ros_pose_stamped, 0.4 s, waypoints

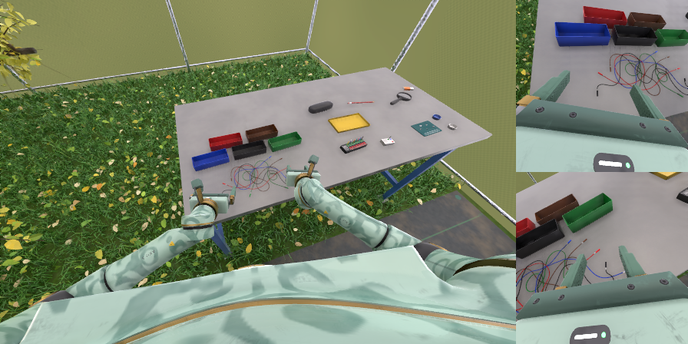R 485 -222 925, 83 -14 -54, -17 -99 0, 59. L 423 97 937, 81 -12 -58, -15 -99 0, 110. Camera 102 -9 1491, 56 -8 -82, -13 -99 0
right_pose: {position: {x: 0.4852, y: -0.2220, z: 0.9254}, orientation: {x: 0.875, y: -0.074, z: 0.477, w: 0.041}}
right_gripper: {position: 0.0595}
left_pose: {position: {x: 0.4227, y: 0.0967, z: 0.9369}, orientation: {x: 0.886, y: -0.065, z: 0.458, w: 0.036}}
left_gripper: {position: 0.1100}

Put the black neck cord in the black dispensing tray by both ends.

right_pose: {position: {x: 0.4826, y: -0.2128, z: 0.9185}, orientation: {x: 0.883, y: -0.064, z: 0.463, w: 0.041}}
left_pose: {position: {x: 0.4225, y: 0.0964, z: 0.9370}, orientation: {x: 0.886, y: -0.065, z: 0.458, w: 0.036}}
